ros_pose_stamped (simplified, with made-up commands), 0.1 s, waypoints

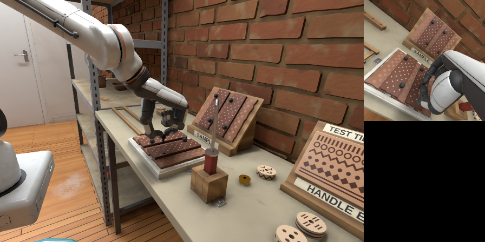R 536 -97 76, 5 1 -100, 98 18 6, 0, tips 24 51 155, 26 80 157, 9 63 92, -14 60 82, -31 59 75. Base. Camera 362 -615 324, 38 86 -34, 92 -39 5
pose: {position: {x: 0.5359, y: -0.0973, z: 0.0756}, orientation: {x: 0.640, y: 0.768, z: 0.022, w: 0.017}}
gripper: {position: 0.0000}
thumb: {thumb_x: 0.0241, thumb_y: 0.0508, thumb_z: 0.1547}
index: {index_x: 0.0261, index_y: 0.0796, index_z: 0.1567}
middle: {middle_x: 0.0093, middle_y: 0.0635, middle_z: 0.0918}
ring: {ring_x: -0.0143, ring_y: 0.0603, ring_z: 0.0821}
little: {little_x: -0.0310, little_y: 0.0587, little_z: 0.0747}
base: {forward: 0.0000, left: 0.0000, turn_left: 0.000}

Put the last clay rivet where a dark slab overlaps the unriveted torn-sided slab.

pose: {position: {x: 0.5283, y: -0.1310, z: 0.0636}, orientation: {x: 0.641, y: 0.767, z: 0.018, w: 0.016}}
thumb: {thumb_x: 0.0247, thumb_y: 0.0533, thumb_z: 0.1532}
index: {index_x: 0.0261, index_y: 0.0762, index_z: 0.1552}
middle: {middle_x: 0.0093, middle_y: 0.0635, middle_z: 0.0922}
ring: {ring_x: -0.0148, ring_y: 0.0600, ring_z: 0.0827}
little: {little_x: -0.0305, little_y: 0.0586, little_z: 0.0746}
base: {forward: -0.0004, left: 0.0001, turn_left: 0.000}
